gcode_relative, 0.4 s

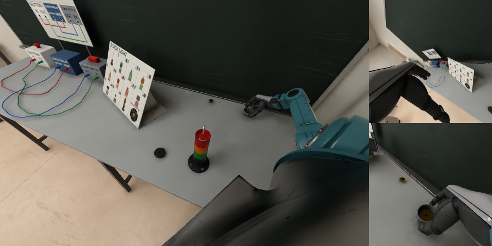R 366 -671 25, 27 42 -87, 84 -54 0, 30, tips 15 14 124, 16 74 126, 6 43 70. L 398 -68 701, 12 0 -99, -99 0 -12, 96, tips 15 12 123, 21 -106 124, 4 -106 125. Base. Camera 123 -48 579, 52 -41 -75, -61 -79 0

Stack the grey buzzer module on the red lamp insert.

T1 G91 G1 X-2.2 Y20.2 Z34.7 A0.0 B0.0 C3.9 S15.1
T1 M100 (middle) 0.0 0.1 -3.2
